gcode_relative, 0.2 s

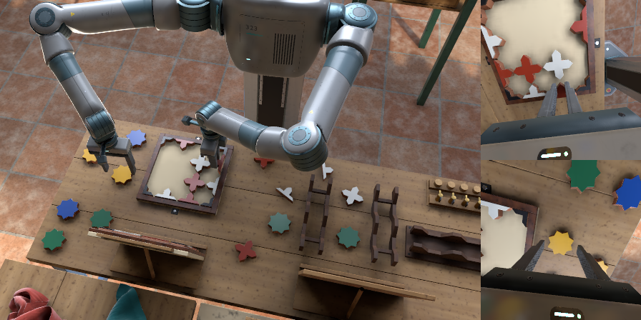R 430 -463 52, 0 0 -100, 6 -100 0, 84. L 347 -148 56, 0 0 -100, -100 4 0, 21. Base. Camera 1169 98 1429, -52 -10 -85, -17 98 -1

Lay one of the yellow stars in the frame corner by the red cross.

T1 G91 G1 X-1.1 Y0.0 Z-12.3 A-0.1 B-0.4 C0.5 S84.1
T2 G91 G1 X-0.4 Y-1.1 Z-12.9 A0.0 B0.0 C0.0 S10.6
